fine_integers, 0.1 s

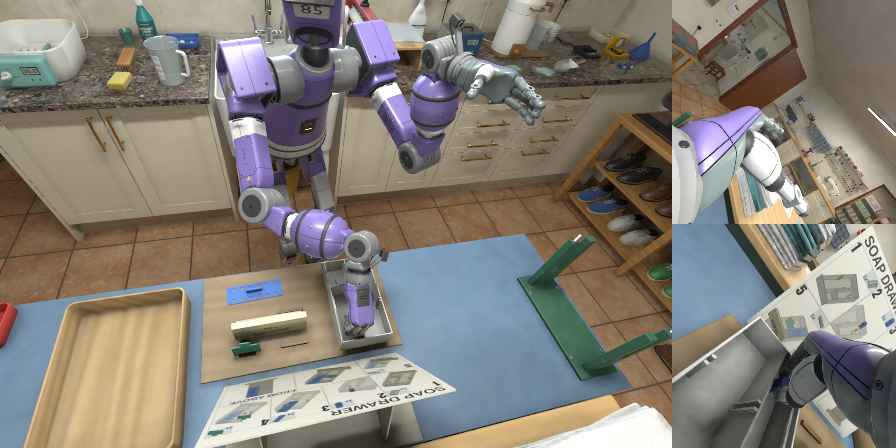R 643 -158 49, -3 -31 -95, 98 -18 3, 4, tips 15 33 124, 16 59 125, 7 45 63, -10 43 55. L 562 140 565, 78 -63 3, -63 -78 2, 96, tips 15 12 123, 21 -106 124, 4 -106 125, -13 -107 122. Base. Camera 897 -399 863, -54 35 -77, 46 88 7
64345,-15756,4888,22326,18549,-3214,449,1515,3253,12397,1600,5941,12510,672,4463,6262,-991,4320,5535,56206,13957,56509,18003,-6173,18378,9600,1505,1199,12308,2111,-10566,12423,397,-10620,12530,-1255,-10689,12154,0,0,0

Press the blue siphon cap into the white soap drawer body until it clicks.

64296,-15730,4795,22344,18605,-3288,228,1516,3247,12399,1597,5945,12513,670,4468,6260,-987,4240,5592,56312,13955,56501,18008,-6171,18373,9600,1502,1196,12309,2112,-10563,12425,397,-10616,12531,-1257,-10692,12153,-16,-8,0
